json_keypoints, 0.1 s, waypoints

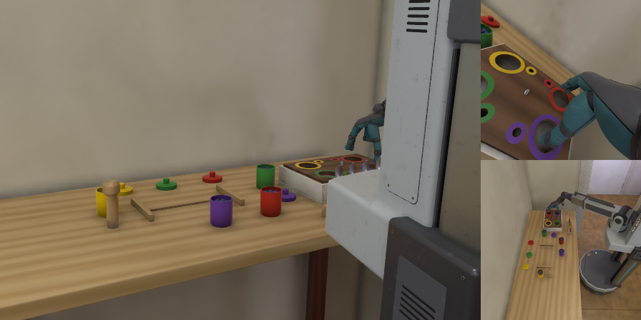R 703 -199 93, 5 8 -100, 98 21 7, 93, tips 15 -10 122, 24 103 119, 6 105 123, -9 32 79, -20 34 77. Base. Camera -598 592 464, 92 -30 -26, -31 -95 2
{"arm": {"points": [696.5, -209.0, 212.6, 647.4, -210.9, 89.4, 757.8, -187.5, 97.0], "thumb": [15.3, -10.2, 121.9], "index": [23.7, 103.3, 119.2], "middle": [5.8, 104.5, 122.7], "ring": [-9.1, 31.7, 79.3], "little": [-20.1, 34.4, 77.1]}, "base": [0.0, 0.0, 0.000]}

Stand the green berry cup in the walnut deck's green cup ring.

{"arm": {"points": [699.5, -199.5, 217.6, 650.5, -201.4, 94.4, 760.9, -177.9, 102.0], "thumb": [15.3, -5.2, 121.9], "index": [23.7, 100.3, 120.2], "middle": [5.8, 99.5, 122.7], "ring": [-8.4, 31.8, 77.9], "little": [-18.3, 32.6, 72.1]}, "base": [-0.2, 0.5, 0.000]}
